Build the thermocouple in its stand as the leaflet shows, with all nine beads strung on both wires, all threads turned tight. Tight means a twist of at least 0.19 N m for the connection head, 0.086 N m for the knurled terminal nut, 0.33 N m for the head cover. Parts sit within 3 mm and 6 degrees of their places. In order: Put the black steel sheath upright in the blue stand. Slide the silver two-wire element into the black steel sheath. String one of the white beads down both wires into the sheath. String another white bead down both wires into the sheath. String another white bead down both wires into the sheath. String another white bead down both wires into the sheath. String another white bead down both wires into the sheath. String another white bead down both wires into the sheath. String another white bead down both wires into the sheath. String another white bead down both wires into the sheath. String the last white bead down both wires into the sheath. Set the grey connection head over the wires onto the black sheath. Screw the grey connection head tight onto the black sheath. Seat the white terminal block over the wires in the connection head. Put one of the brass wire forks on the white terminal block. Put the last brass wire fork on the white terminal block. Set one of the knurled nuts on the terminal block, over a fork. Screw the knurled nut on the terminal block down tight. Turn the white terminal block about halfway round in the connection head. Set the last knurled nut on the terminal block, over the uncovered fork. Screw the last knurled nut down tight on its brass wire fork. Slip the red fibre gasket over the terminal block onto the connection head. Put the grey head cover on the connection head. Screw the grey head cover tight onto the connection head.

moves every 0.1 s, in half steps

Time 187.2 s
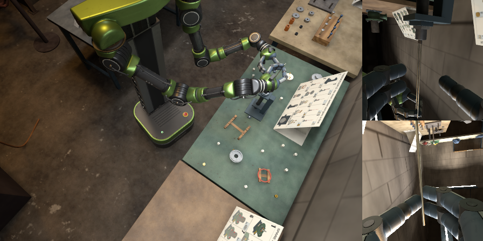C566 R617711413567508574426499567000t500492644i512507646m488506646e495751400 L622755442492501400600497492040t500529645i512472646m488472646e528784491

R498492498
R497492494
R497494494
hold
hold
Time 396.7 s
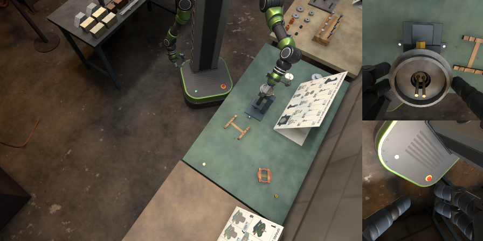C566 R496847529552584515541460582030t500476645i512523647m488523646e502711536 L618762415500600500439500421074t500544645i512452647m488454647e617701514

Lt500508500i500495500m500495500
Li500498500m500496500
Lt500504501i500500499m500499500
Li500501500
hold
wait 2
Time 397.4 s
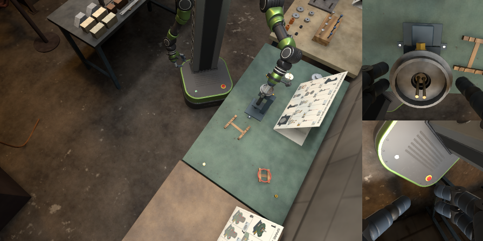C566 R496847529552584515541460582030t500476645i512523647m488523646e502711536 L618762415500600500439500421083t500551646i512450647m488450647e617701514

L500482502
L504464502500498500500t500496500i500504500m500504500
L526446499500494500500t500497500i500502500m500502500
L557444495500490500500t500490500i500508500m500508500
L597466499500482500500t500498500i500502500m500502500
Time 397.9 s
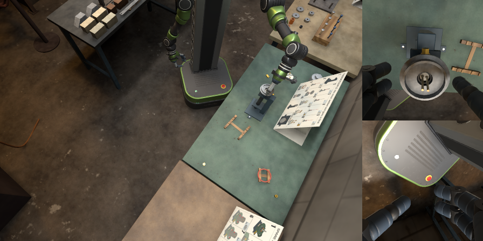C566 R496847529552584515541460582030t500476645i512523647m488523646e502711536 L624754414500600500442500419073t500545646i512455647m488455647e618700514

L623498512500476500500t500490500i500508500m500508500
L631534541500472500500t500502500i500499500m500499500
L622558570500472500500i500499500
L605574597500472498500
L592580609500472498500
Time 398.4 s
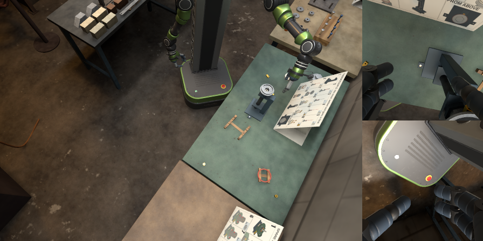C566 R496847529552584515541460582030t500476645i512523647m488523646e502711536 L648763425499600500458500409073t500545646i512455647m488455647e625702520

L583584615500472498500
L581586616500472500500
L579586616498470500500
L579588618500470498500
L579588618500468498500
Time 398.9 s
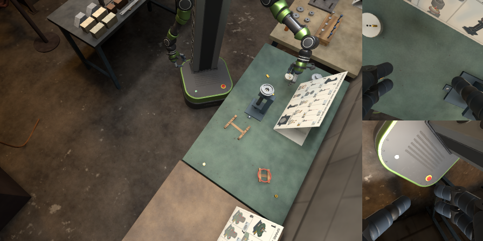C566 R496847529552584515541460582030t500476645i512523647m488523646e502711536 L666782449499600500478500402073t500546646i512455647m488455647e624708536

L579586618500468498500
L577584616500466498500
L576582612500466498500
L565576599500470498500
L554568582500474498500
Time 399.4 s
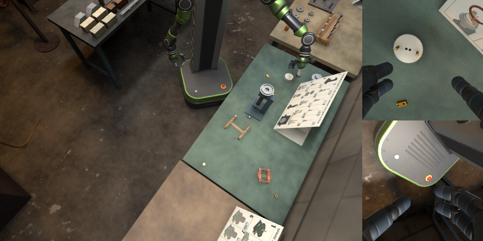C566 R496847529552584515541460582030t500476645i512523647m488523646e502711536 L680797469499600499500499400073t500546646i512455647m488455647e624710544

L535556556
L521542532500490498500
L509528515
L503514506
hold
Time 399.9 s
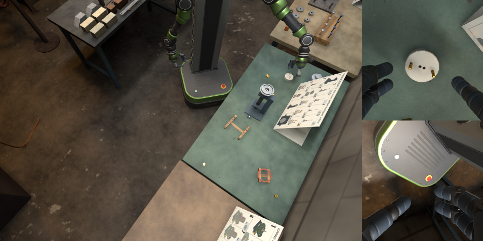C566 R496847529552584515541460582030t500476645i512523647m488523646e502711536 L685806476500600499508499400073t500546646i512455647m488455647e626709544

hold
hold
L498514502
L498530502502500502500
L498544500
L498548500
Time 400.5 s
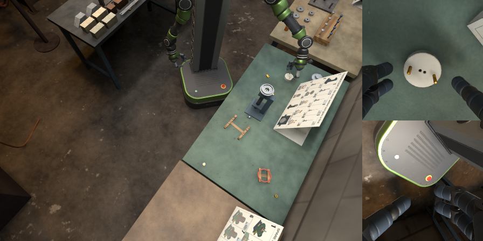C566 R496847529552584515541460582030t500476645i512523647m488523646e502711536 L685812476499600500507500400073t500546646i512455647m488455647e629708542

L498546500
L498538502
L500524502
hold
hold
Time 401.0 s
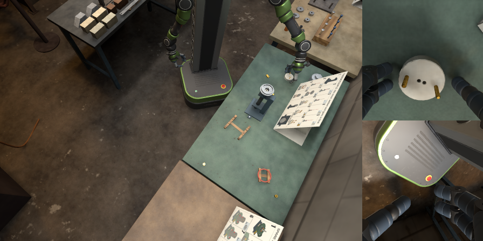C566 R496847529552584515541460582030t500476645i512523647m488523646e502711536 L685818476499600500508500400073t500546646i512455647m488455647e634706537

L498500502t500496500i500504500m500504500
Lt500495500i500505500m500505500
hold
L500498502t500495500i500505500m500505500
Lt500495500i500505500m500505500
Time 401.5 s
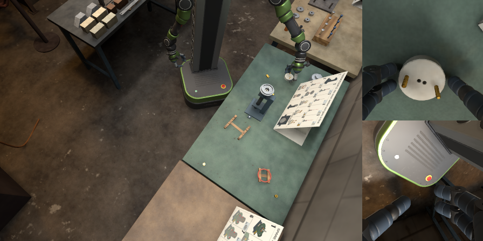C566 R496847529552584515541460582030t500476645i512523647m488523646e502711536 L685818476499600500508500400062t500540646i512461647m488461647e634706537

Lt500495500i500505500m500505500
Lt500495500i500505500m500505500
Lt500495500i500505500m500505500
Lt500495500i500505500m500505500
Lt500499500i500501500m500501500
Lt500494499i500504499m500504499
Lt500489497i500508498m500508498
Lt500486497i500511498m500511498
hold
Lt500486497i500511498m500511498
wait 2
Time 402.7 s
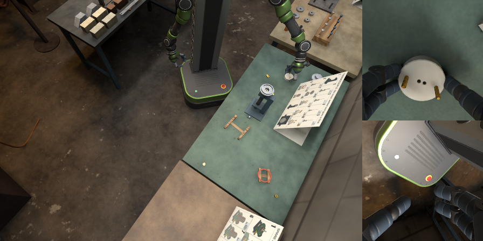C566 R496847529552584515541460582030t500476645i512523647m488523646e502711536 L685818476499600500508500400050t500533645i512466646m488466646e634706537

L498480500
L496460498
L481434486498504500500
L465414470500510500500
L443396450500516500500
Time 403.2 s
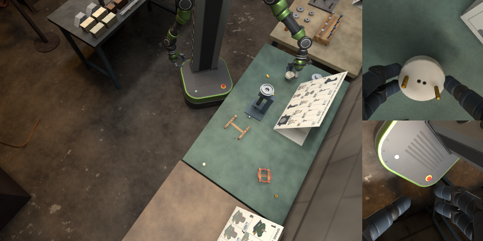C566 R496847529552584515541460582030t500476645i512523647m488523646e502711536 L683809474499600500505500400050t500533645i512466646m488466646e628709542

L426386435500522500500
L415384425500522500500
L411382423500524500500
L411382421500522500500
L411382421500522502500
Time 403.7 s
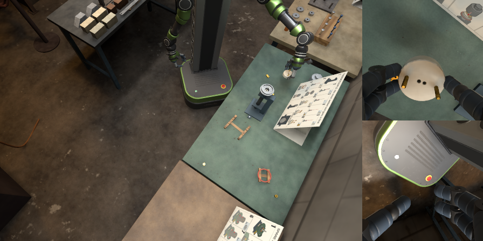C566 R496847529552584515541460582030t500476645i512523647m488523646e502711536 L664783457500600500488500401050t500533645i512466646m488466646e620710545

L411380421500520502500
L411380419500520502500
L409382419500520502500
L407382419500520502500
L406388416500518502500
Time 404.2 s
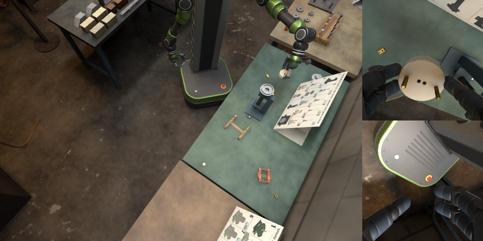C566 R496847529552584515541460582030t500476645i512523647m488523646e502711536 L646759440500600500474500403050t500533645i512466646m488466646e619709539

L404396412500518502500
L398414408500520502500
L397434406500520502500
L402460412500518500500
L415480425498516500500
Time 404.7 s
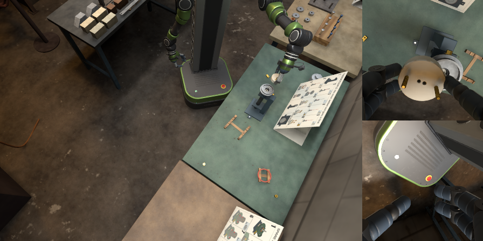C566 R496847529552584515541460582030t500476645i512523647m488523646e502711536 L625745421500600501461501408050t500533645i512466646m488466646e618704522

L439498448498512502500
L461506468498508502500
L479508484
L491506493
L496502498
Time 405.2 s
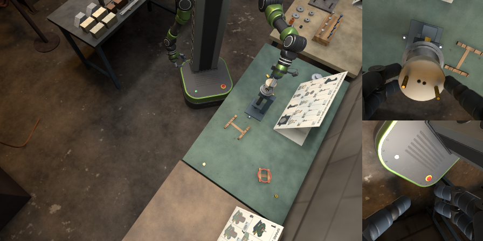C566 R496847529552584515541460582030t500476645i512523647m488523646e502711536 L618746415499600500457500410050t500533645i512466646m488466646e616702516

hold
hold
hold
hold
L500504502500496500500
L502512502502492500500
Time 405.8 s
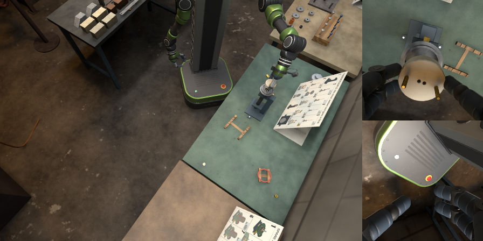C566 R496847529552584515541460582030t500476645i512523647m488523646e502711536 L618747415499600500458500409050t500533645i512466646m488466646e616702516

L500520502502490500500
L500520502502488500500
L500518502
L500514502
L500510502500498498500
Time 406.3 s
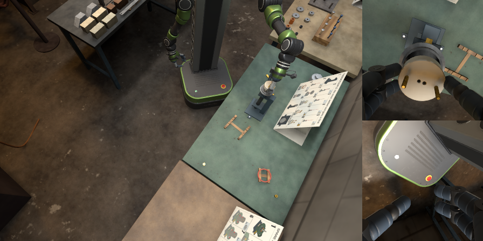C566 R496847529552584515541460582030t500476645i512523647m488523646e502711536 L618751415499600501463501407050t500533645i512466646m488466646e616702516

L500508502
L500508502
L502508502
hold
hold
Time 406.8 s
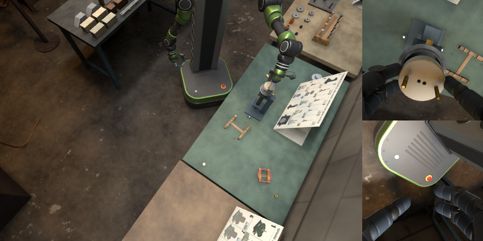C566 R496847529552584515541460582030t500476645i512523647m488523646e502711536 L618753415500600502464501407050t500533645i512466646m488466646e616702516

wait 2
L500504504500496502500
L500508504500494502500
L500514502500492500500
L500514502500494500500
L500514502500496500500
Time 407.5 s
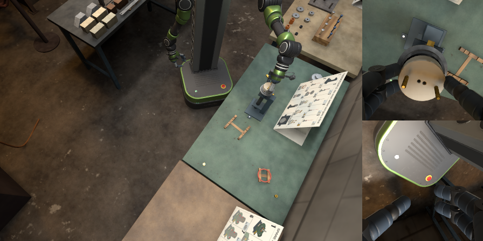C566 R496847529552584515541460582030t500476645i512523647m488523646e502711536 L618755415499600502467501406050t500533645i512466646m488466646e615702516

L500512502
L500510502
L500510502
hold
hold
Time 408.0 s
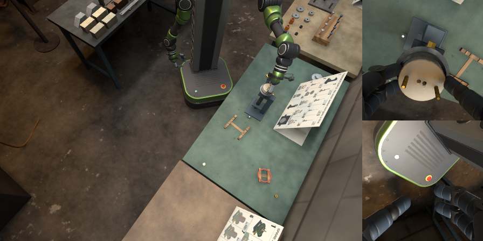C566 R496847529552584515541460582030t500476645i512523647m488523646e502711536 L618758415499600502468501405050t500533645i512466646m488466646e615702517

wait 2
Lt500490499i500509499m500509499
Lt500502503i500498502m500498502
Lt500521505i500479504m500479504
Lt500533502i500464501m500464501
Lt500535498m500468499
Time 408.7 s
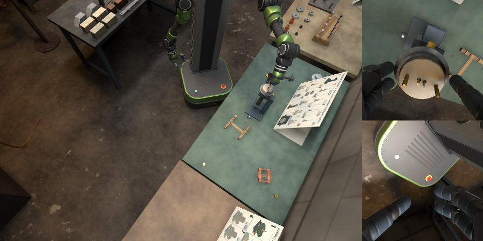C566 R496847529552584515541460582030t500476645i512523647m488523646e502711536 L618758415499600502468501405071t500544649i512456650m488456650e615702517

Li500481497
Lt500513496i500490497m500490497
Li500494498
Lt500503499
L500490504t500492500i500508500m500507500
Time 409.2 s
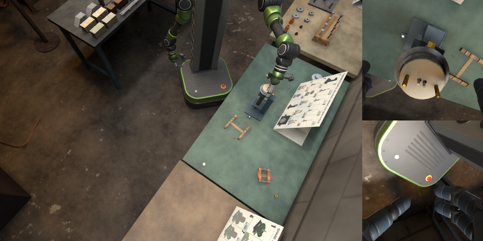C566 R496847529552584515541460582030t500476645i512523647m488523646e502711536 L618758415499600502468501405126t500575645i512427647m488427647e615702517

L500476504t500488500i500512500m500511500
L494464516500510500500t500488500i500511500m500511500
L486462537500526500500t500490499i500510499m500510499
L478468562500548500500t500489499i500510499m500510499
L472478582500572500500t500489500i500511500m500510500
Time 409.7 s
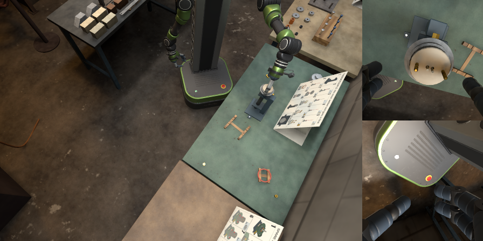C566 R496847529552584515541460582030t500476645i512523647m488523646e502711536 L617753418499600502460501408101t500560646i512442647m488441647e615704520

L471490594500590500500t500488500i500512500m500511500
L475504596500604500500t500487496i500512496m500512497
L483518595500612502500t500488492i500512492m500511494
L493530590500616502500t500487486i500513486m500513488
L506542583498616500500t500488487i500512487m500512486
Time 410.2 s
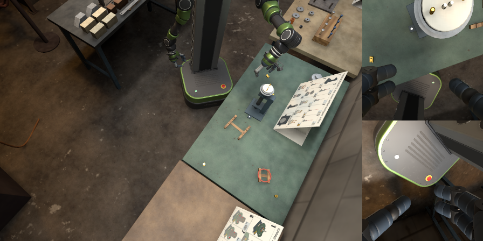C566 R496847529552584515541460582030t500476645i512523647m488523646e502711536 L612753439501600501408501461060t500539638i512463639m488461641e615707530

L517550576492616495500t500488492i500511492m500511490
L525558571483610490500t500489496i500510496m500510494
L532562565470606483500t500491499i500511499m500510499
L536564560464602476500i500505500m500506500
L539562554463602470500t500497498i500502499m500502499
